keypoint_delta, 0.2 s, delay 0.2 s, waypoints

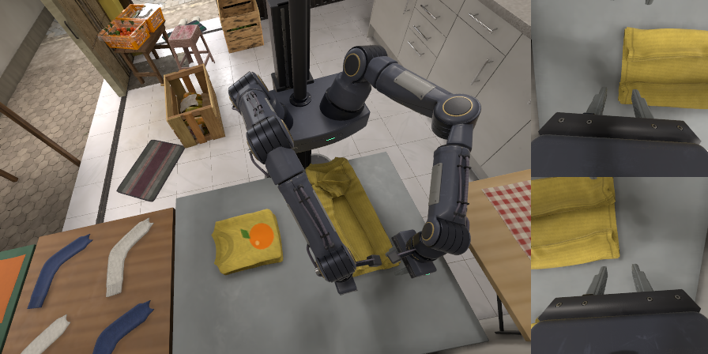R 119 811 135, 20 98 4, 21 0 -98, 44. L 271 809 164, -20 98 -4, -21 0 98, 45. Base. Camera 911, -12 85 52, 99 14 0

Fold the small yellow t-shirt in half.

R525536514498501500498501500 L523538516500500499500499499 B500500500
